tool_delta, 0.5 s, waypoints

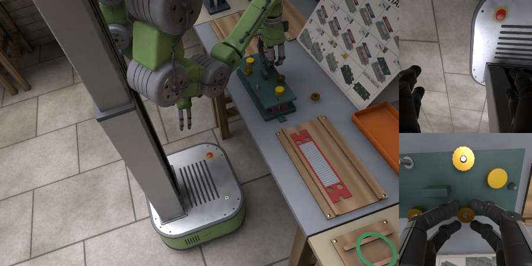R 133 712 830, 0 100 0, -28 0 96, 13, tips 18 -15 147, 18 14 147, -18 14 147, -18 -15 147. L -251 1076 953, -27 96 5, 28 12 -95, 126, tips 18 74 147, 18 -74 147, -18 -74 147, -18 74 147. Base. Camera 1601, -12 78 61, 99 15 0

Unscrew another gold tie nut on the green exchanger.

R500500505500499635493t500505500i500496500m500496500r500505500 B500500500
